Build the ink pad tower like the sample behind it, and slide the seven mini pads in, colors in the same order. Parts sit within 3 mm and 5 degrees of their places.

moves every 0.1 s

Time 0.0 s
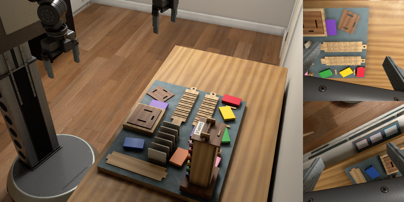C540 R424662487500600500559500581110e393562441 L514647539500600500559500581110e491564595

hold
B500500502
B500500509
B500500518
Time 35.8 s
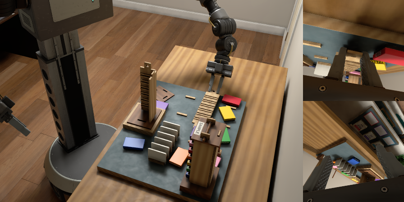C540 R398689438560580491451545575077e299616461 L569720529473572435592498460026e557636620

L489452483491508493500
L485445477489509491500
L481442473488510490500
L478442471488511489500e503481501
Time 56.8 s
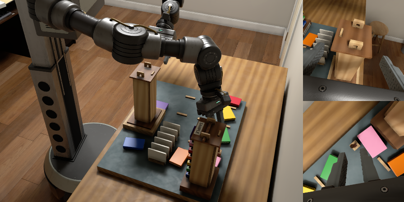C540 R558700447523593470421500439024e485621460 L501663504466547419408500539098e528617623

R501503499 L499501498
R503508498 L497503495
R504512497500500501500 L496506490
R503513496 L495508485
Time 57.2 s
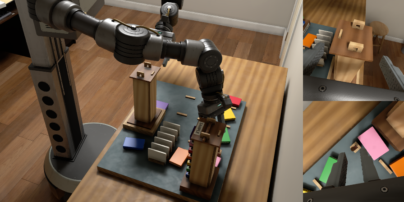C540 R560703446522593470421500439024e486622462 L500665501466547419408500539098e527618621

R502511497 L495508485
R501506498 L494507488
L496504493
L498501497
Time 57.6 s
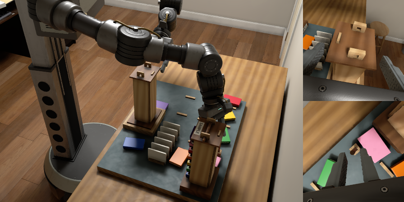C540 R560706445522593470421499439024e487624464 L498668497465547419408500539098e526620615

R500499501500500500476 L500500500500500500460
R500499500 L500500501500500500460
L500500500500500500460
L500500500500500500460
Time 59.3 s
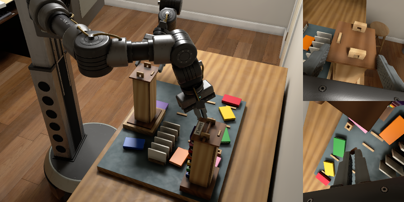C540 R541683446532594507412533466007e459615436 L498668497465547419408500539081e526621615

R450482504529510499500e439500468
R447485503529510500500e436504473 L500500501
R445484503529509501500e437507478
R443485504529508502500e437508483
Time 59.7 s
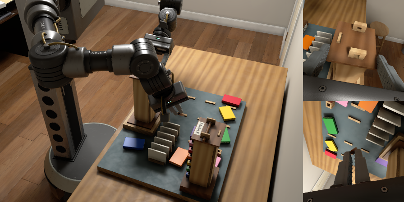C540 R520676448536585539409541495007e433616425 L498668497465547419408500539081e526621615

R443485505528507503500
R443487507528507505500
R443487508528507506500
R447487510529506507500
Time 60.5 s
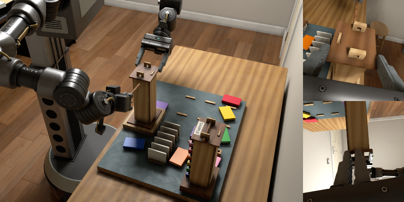C540 R481665456537544582407510536007e394614422 L498668497465547419408500539081e525620615

R496495508510502506500
R499498505506501504500 L500500500
R500499502
hold
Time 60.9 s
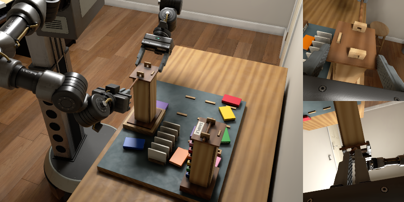C540 R480664458535538585408500538007e393614422 L498668497465547419408500539081e525620615

hold
hold
R502500503
R503499506
R502499506
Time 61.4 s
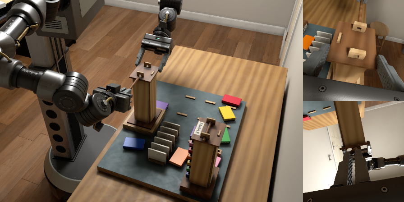C540 R481664459536538585408500538007e394614422 L498668497465547419408500539081e525620615

R502500506
R502500507
R504500509
R506500514
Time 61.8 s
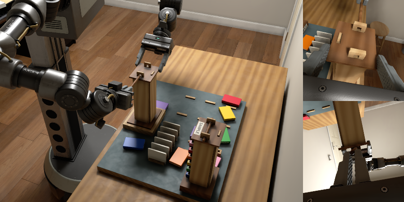C540 R482664462536538585408500538007e394614422 L498668497465547419408500539081e525620615

R508500520
R510499525
R510499526
R509500523
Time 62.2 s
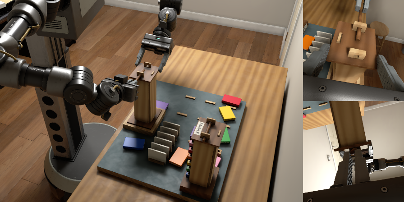C540 R486664471535538585408500538007e396615422 L498668497465547419408500539081e525620615

R506500517
R503499509
hold
R500500500
hold
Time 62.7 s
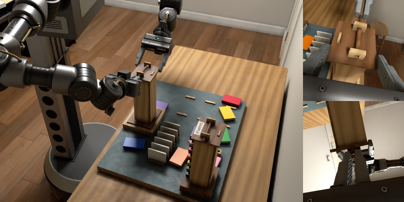C540 R488664476536538585408500538007e398616422 L498668497465547419408500539081e525620615

hold
hold
R500500500500501500500
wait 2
R501500503
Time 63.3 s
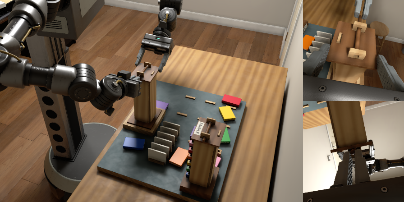C540 R488664476536538585408500539007e397616422 L498668497465547419408500539081e525620615

R502500505
R503499508
R504499510
R504500511
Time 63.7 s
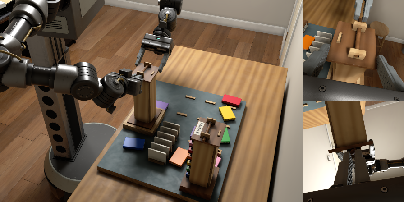C540 R489664479536538585408500539007e399617422 L498668497465547419408500539081e525620615

R504500510
hold
R501500502
hold
hold
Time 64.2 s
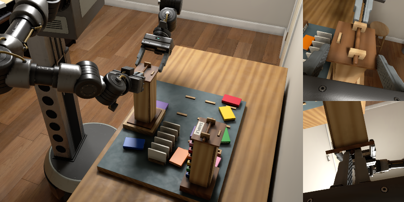C540 R490664481536538585408500539007e400617422 L498668497465547419408500539081e525620615

R500500501500500500513
hold
hold
hold
R499499500
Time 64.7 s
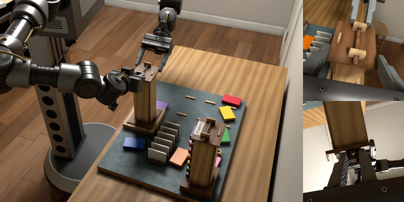C540 R490664481536538585408500539020e400617422 L498668497465547419408500539081e525620615

hold
R499499497
R497498492
R494497485499501500500
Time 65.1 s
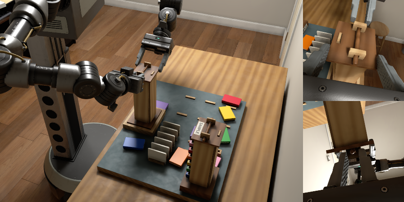C540 R490664480536538585408500539020e399617422 L498668497465547419408500539081e525620615

R491497478498503499500
R492505479497507497500
R496518485495514495500
R501529492494519495500
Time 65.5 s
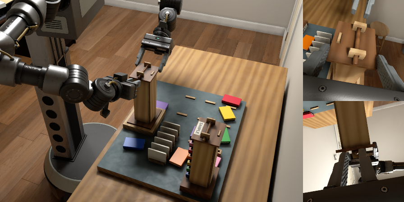C540 R487667472547540579413506549020e391614423 L498668497465547419408500539081e525620615

R504532495494522496500
R506532496496524497497
R506532496498525499500
R506533495499526500500
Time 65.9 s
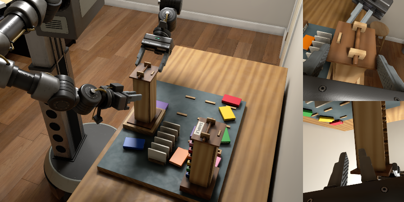C540 R489680470571542557434512574017e388613423 L498668497465547419408500539081e525620615

R506532493500526500500
R506531492502527501500
R507531492503528502500
R507531490504528503500
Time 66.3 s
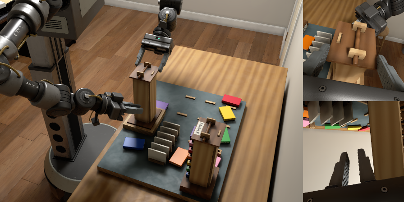C540 R492693466586543527466510594017e394621422 L498668497465547419408500539081e525620615

R507531489504528503500e529535501
R508531488504529503500e534540504
R510530486504530503500e537545508
R510529486504529502500
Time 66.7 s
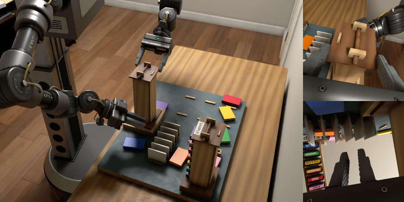C540 R495706461589546493506503600017e406636424 L498668497465547419408500539081e525620615

R511526488503526501500
R511520490502521501500
R510513494501515500500
R507507497500508499500
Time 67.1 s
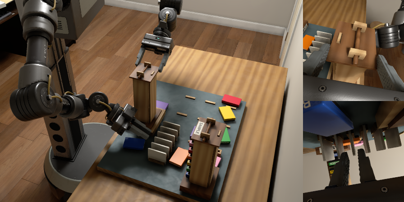C540 R499714456582548469535500594017e416651429 L498668497465547419408500539081e525620615

hold
hold
hold
hold
R501499501
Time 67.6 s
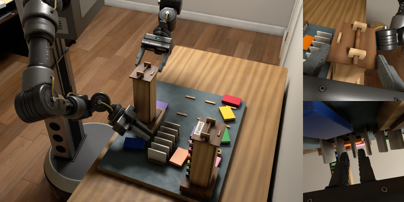C540 R500715456582547467538500593017e418653430 L498668497465547419408500539081e525620615

hold
hold
hold
R505502498
R511506495
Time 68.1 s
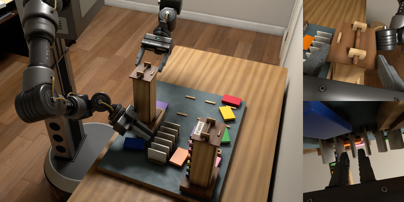C540 R501715456582547467538500593017e418653430 L498668497465547419408500539081e525620615

R517510493
R520512492
R518510493
R513507495
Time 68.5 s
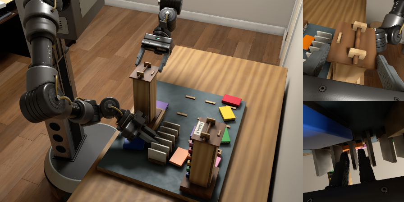C540 R508720453582547466538500593017e422653431 L498668497465547419408500539081e525620615

R507504497
R502501499499500500483
hold
R499499501500500500500
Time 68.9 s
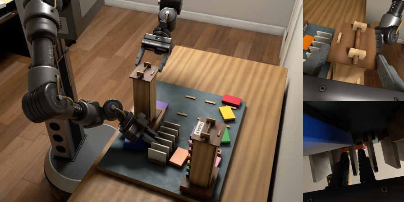C540 R510721452582546466538501593017e423654431 L498668497465547419408500539081e525620615

hold
hold
R500500500
hold
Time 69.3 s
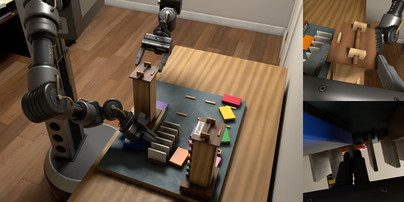C540 R510721452582547466538501593005e422653431 L498668497465547419408500539081e525620615

hold
R500499500
R500494500
R499487500501500500500e499490496
R493481502504501499500e494486493
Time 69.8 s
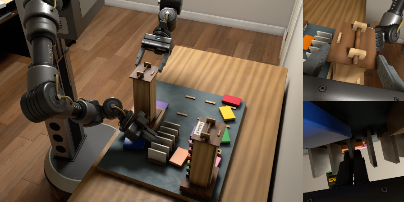C540 R510718452582547467538500593004e422652430 L498668497465547419408500539081e525620615

R484478506508502498500
R469477511515503496500
R457479516521504494500
R450484521526506493500
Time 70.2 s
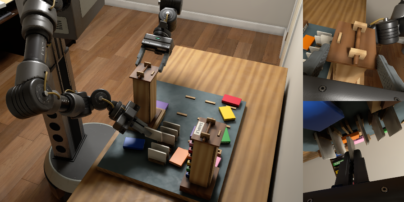C540 R498709456583549473541480589004e413645427 L498668497465547419408500539081e525620615

R448487526528506492500
R450491530529506491500
R452494533530506491500
R458498536531505489500e474515508
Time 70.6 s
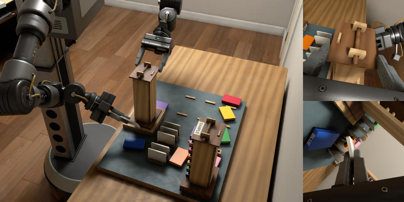C540 R477705468587548485544442568004e401645427 L498668497465547419408500539081e525620615

R465502539531504488500e472522512
R475507543530502486500e473532518
R485511546528500483500e476539523
R500516546525498480500e480546530
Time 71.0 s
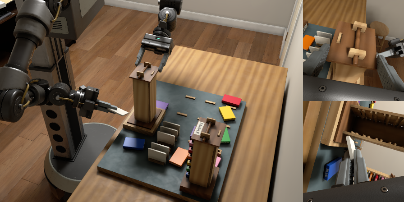C540 R467707485595532500530411535004e390657434 L498668497465547419408500539081e525620615

R512518543523497479500e484550536
R521516532519498481500e490544534
R523512519515498485500e498533528
R517506507511499491500
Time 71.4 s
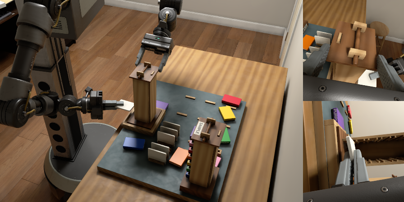C540 R474714499600504509503400508004e386675448 L498668497465547419408500539081e525620615

R509501499508499497500
R503499497505500499500
R500499499502500500500
hold
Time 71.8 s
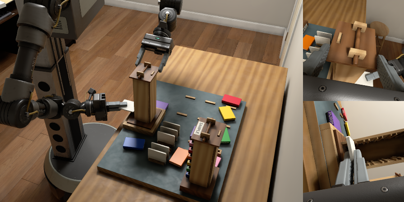C540 R476714499600500509500400500004e387677449 L498668497465547419408500539081e525620615

hold
R500500500
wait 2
R500500499
hold
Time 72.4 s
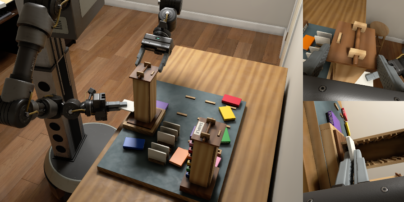C540 R476714499600500509500400500004e387677448 L498668497465547419408500539081e525620615

hold
hold
R500501500
hold
R502500499
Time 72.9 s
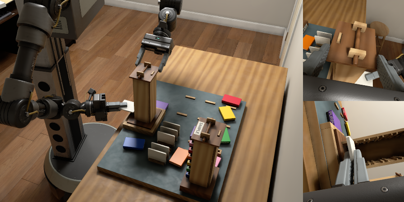C540 R476714498600500509500400500004e387677449 L498668497465547419408500539081e525620615

R504500498
R507500497
R509500496
R514500494
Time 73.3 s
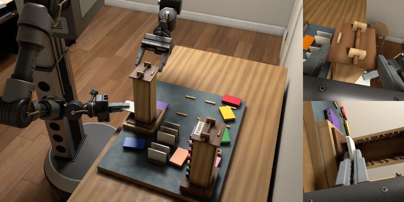C540 R479714497600500509500400500004e388677448 L498668497466547419408500539081e525620615

R520500492
R523500491
R523500491
R520500492
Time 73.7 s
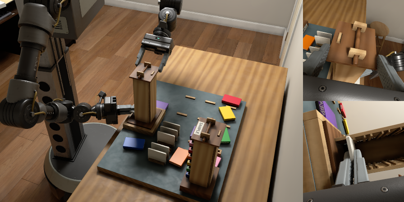C540 R489714493600500509500400500004e393676447 L498668497465547419408500539081e525620615

R516500493
R509500496
hold
hold
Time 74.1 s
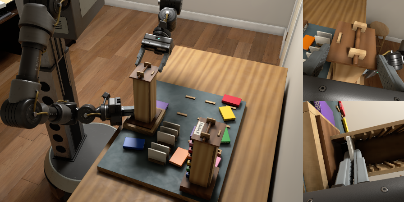C540 R492714492600500509500400500004e395676446 L498668497465547419408500539081e525620615

hold
R500501500500500500510
hold
hold
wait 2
